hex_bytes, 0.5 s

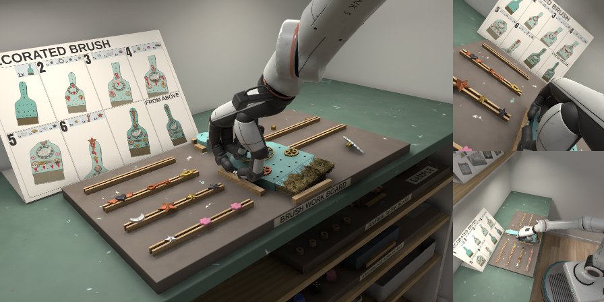R 3 373 717, -2 100 3, -64 -3 77, 8, tips 24 46 154, 25 88 156, 9 62 106, -14 57 94, -30 56 85. Base. Camera 1205, -2 41 91, 100 4 0

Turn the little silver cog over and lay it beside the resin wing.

7F88C080880180D87EF1780080080080E807802800800800800800800800800800800800800
